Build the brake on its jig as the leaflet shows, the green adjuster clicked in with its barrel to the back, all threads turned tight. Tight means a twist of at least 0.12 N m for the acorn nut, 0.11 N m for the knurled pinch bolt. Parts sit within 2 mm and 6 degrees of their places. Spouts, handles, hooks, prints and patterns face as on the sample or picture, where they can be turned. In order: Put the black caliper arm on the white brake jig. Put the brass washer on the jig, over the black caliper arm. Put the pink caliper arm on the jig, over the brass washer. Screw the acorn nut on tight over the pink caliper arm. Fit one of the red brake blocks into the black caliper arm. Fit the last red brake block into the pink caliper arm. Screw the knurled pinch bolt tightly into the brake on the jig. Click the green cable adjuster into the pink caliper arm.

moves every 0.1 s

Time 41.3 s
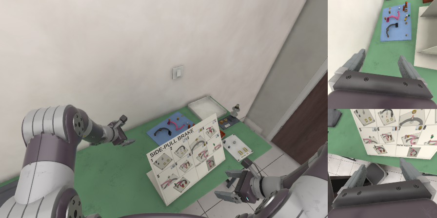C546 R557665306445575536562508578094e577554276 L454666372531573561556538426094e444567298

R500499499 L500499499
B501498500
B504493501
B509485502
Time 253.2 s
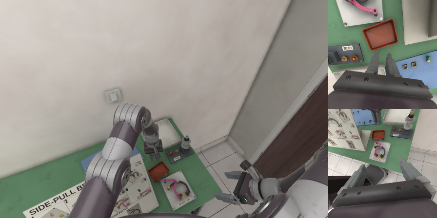C546 R557669306445575536562508578094e576558275 L487711359504599490401503486023e472595330

L455502517496485498500
L451502505494486498500
L450500493493487498500
L451498482492488498500
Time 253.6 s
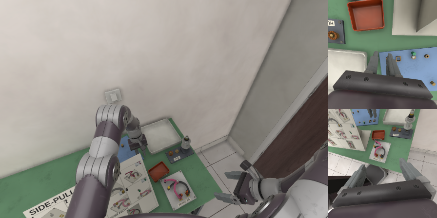C546 R557669306445575536562508578094e576558275 L465711364512598483408505462026e456599333

L454496475492489499500
L459496471492489499500
L467497473493490499500
L476499478495492500500
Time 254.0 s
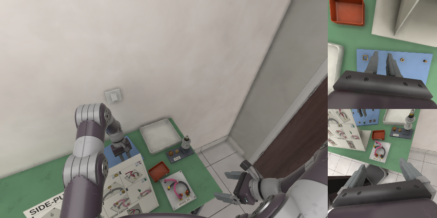C546 R557668306445575536562508578094e576558275 L447710354518595475415502447026e441597332

L486507485497496500500
L493514492498498500500
L498514497
L500511499
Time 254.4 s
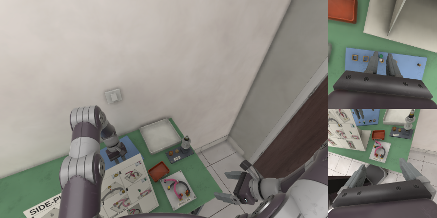C546 R557668306445575536562508578094e576558275 L443714350520594472418500443026e438600333

L500507499
L500504499
hold
L500500499
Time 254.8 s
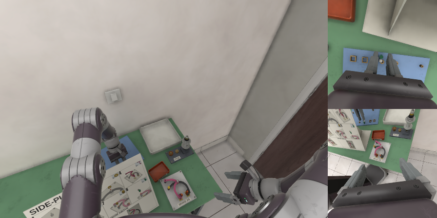C546 R557668306445575536562508578094e576558275 L443717350519594472418500443026e438603333

hold
hold
hold
hold
L501499499
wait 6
L500502499
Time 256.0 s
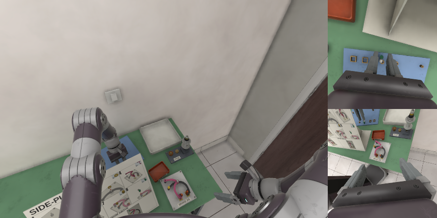C546 R557668306445575536562508578094e576558275 L443717350519594472418500443026e438602333

L500506499
L500511499500499500500
L499514499
L499512498
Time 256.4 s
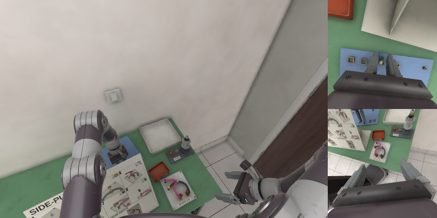C546 R557668306445575536562508578094e576558275 L443722349520594472418500442026e437607334

L500507499
L500503499
L500501499
hold
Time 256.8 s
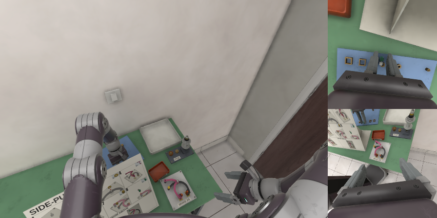C546 R557668306445575536562508578094e576558275 L443724349520594472418500442026e437609334

L500499499
L500499499500500500474
L500499499
hold
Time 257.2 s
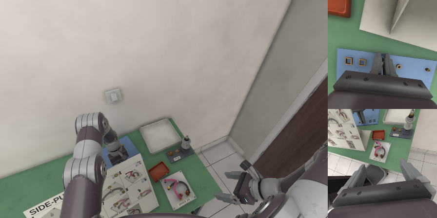C546 R557669306445575536562508578094e576558275 L443724349520594472418500442010e437609334

hold
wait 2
L500492499
L500485499
L502479500500499500500
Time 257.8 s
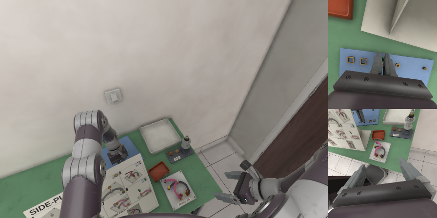C546 R557669306445575536562508578094e576558275 L443720349520594473419500442010e438606333

L505477501
L513484504
L523493507499499501500
L536498511499499502500
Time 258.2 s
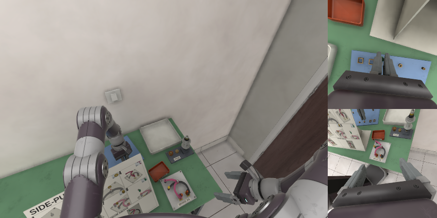C546 R557668306445575536562508578094e576558275 L451715352519594472419498441010e442601333

L546499511499499502500
L551495508500500502500
L552491502501502501500
L552488494501505500500
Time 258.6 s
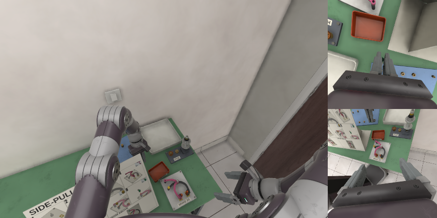C546 R557669306445575536562508578094e576558275 L473713354515595472418496442010e458600334

L552487487500506500500
L550489479499507499500
L547491472498507498500
L540492467499507497500
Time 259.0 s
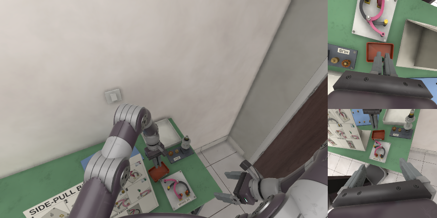C546 R557669306445575536562508578094e576558275 L494708345513594469413496451010e474595330

L533493463499506497500
L522495466500504497500
L512499472501503497500
L504509482
